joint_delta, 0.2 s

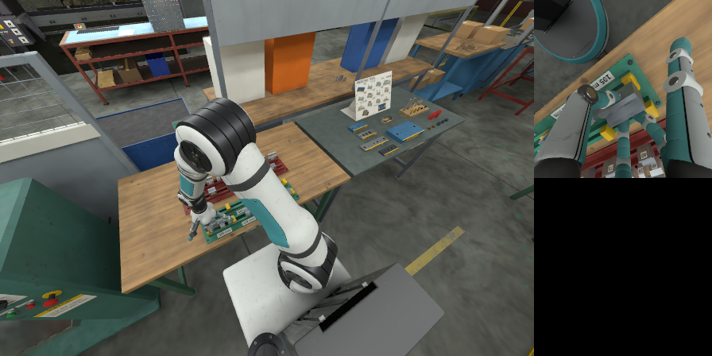R joints -30 31 122 0 27 31, 437 218 93, 0 0 -100, 100 -1 0, 25, tips 0 -23 146, 96 -31 143, 11 17 146, -11 17 145, -97 -31 142. Torso joints 806. Camera 9 153 877, 54 -30 -79, -49 -87 0

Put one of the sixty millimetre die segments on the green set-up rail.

R506499506500494493485t500532477i504499497m499474486r501474486l498499499
